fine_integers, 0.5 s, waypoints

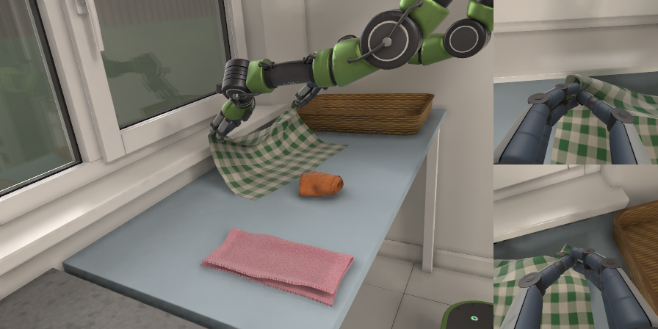R 740 -219 930, 69 -5 -72, -14 -99 -7, 0, tips 0 -10 145, 12 1 146, -12 1 145. L 804 178 930, 69 -5 -73, -14 -99 -7, 0, tips 0 11 144, 12 -2 146, -12 0 146. Base. Camera 143 1025 1231, 53 -77 -35, -84 -53 -12
74047,-21947,93027,-28961,2467,-11625,0,0,-991,14453,1152,94,14647,-1152,131,14547,80428,17830,93032,-28993,2502,-11612,0,0,1058,14431,1152,-203,14573,-1151,-40,14634,0,0,0

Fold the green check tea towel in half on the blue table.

68304,-20515,91221,-30079,3031,-7107,0,0,695,13625,1152,-1327,13920,-1151,-987,13957,75374,19016,91223,-30118,3060,-7050,0,0,-706,13534,1152,1106,13884,-1151,1421,13823,5,2,-2
